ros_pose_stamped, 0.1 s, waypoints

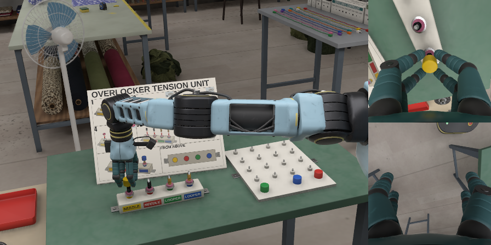R 360 -307 279, 0 0 -100, 0 100 0, 112, tips 19 -66 131, 19 66 131, -19 66 131, -19 -66 131. L 279 718 93, 0 0 -100, -100 5 0, 13, tips 19 14 131, 19 -15 131, -19 -14 131, -19 15 131. Base. Camera -801 492 770, 90 5 -42, 3 -100 -5
right_pose: {position: {x: 0.3605, y: -0.3067, z: 0.2793}, orientation: {x: 0.000, y: -1.000, z: 0.000, w: 0.001}}
right_gripper: {position: 0.1117}
right_thumb: {thumb_x: 0.0186, thumb_y: -0.0659, thumb_z: 0.1312}
right_index: {index_x: 0.0186, index_y: 0.0657, index_z: 0.1312}
right_middle: {middle_x: -0.0186, middle_y: 0.0657, middle_z: 0.1312}
right_ring: {ring_x: -0.0186, ring_y: -0.0657, ring_z: 0.1312}
left_pose: {position: {x: 0.2792, y: 0.7176, z: 0.0927}, orientation: {x: 0.691, y: -0.723, z: 0.001, w: 0.002}}
left_gripper: {position: 0.0131}
left_thumb: {thumb_x: 0.0188, thumb_y: 0.0145, thumb_z: 0.1312}
left_index: {index_x: 0.0186, index_y: -0.0149, index_z: 0.1311}
left_middle: {middle_x: -0.0186, middle_y: -0.0140, middle_z: 0.1311}
left_ring: {ring_x: -0.0186, ring_y: 0.0148, ring_z: 0.1310}
base: {forward: 0.0000, left: 0.0000, turn_left: 0.000}

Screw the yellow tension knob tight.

right_pose: {position: {x: 0.3606, y: -0.3065, z: 0.2793}, orientation: {x: 0.000, y: -1.000, z: -0.001, w: 0.000}}
left_pose: {position: {x: 0.2793, y: 0.7171, z: 0.0925}, orientation: {x: 0.841, y: -0.541, z: 0.001, w: 0.002}}
left_gripper: {position: 0.0011}
left_thumb: {thumb_x: 0.0188, thumb_y: 0.0075, thumb_z: 0.1313}
left_index: {index_x: 0.0186, index_y: -0.0082, index_z: 0.1311}
left_middle: {middle_x: -0.0186, middle_y: -0.0074, middle_z: 0.1312}
left_ring: {ring_x: -0.0186, ring_y: 0.0081, ring_z: 0.1310}
base: {forward: -0.0001, left: 0.0001, turn_left: 0.000}
